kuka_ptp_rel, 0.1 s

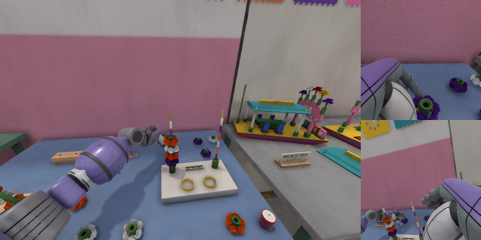R joints 127 119 -51 110 -34 72 -160, 311 -366 409, 17 76 -63, 98 -5 21, 96, tips 15 -12 123, 21 106 124, 4 106 125, -13 107 122. L joints 96 15 -52 58 68 -43 38, 730 -22 61, -1 -71 -71, -100 2 -2, 28, tips 15 -16 124, 15 -74 125, 7 -43 68, -10 -40 60. Torso joints 294. Base. Head -6 26. Camera 212 -10 447, 90 -9 -43, -10 -99 0

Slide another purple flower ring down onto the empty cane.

R: PTP_REL {A1 -0.01, A2 -0.04, A3 0.04, A4 -0.10, A5 0.01, A6 0.06, A7 -0.01}
L: PTP_REL {A1 1.74, A2 1.53, A3 -0.40, A4 3.75, A5 -2.56, A6 -2.26, A7 5.99}
L: GRIP(12.6)
